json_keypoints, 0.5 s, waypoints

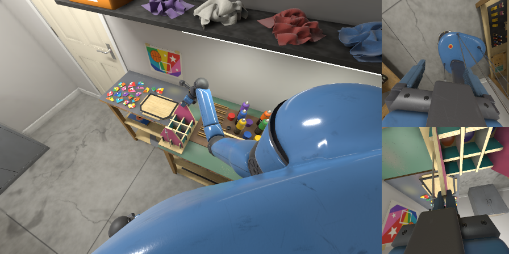R 640 -269 1067, 39 30 -87, -61 79 0, 9. L 172 220 885, 0 0 -100, 5 -100 0, 94. Base. Head -28 58. Camera 91 -32 1741, 47 -25 -85, -47 -88 0
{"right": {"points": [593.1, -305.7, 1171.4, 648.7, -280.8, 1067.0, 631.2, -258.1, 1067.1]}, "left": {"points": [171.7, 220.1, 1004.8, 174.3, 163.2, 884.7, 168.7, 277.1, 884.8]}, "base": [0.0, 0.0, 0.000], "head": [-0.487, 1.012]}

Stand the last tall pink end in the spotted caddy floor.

{"right": {"points": [593.1, -305.9, 1162.9, 653.3, -286.8, 1058.5, 626.6, -252.2, 1058.6]}, "left": {"points": [171.8, 219.9, 1004.8, 174.4, 163.0, 884.8, 168.8, 276.9, 884.9]}, "base": [0.1, -0.1, 0.000], "head": [-0.489, 1.011]}
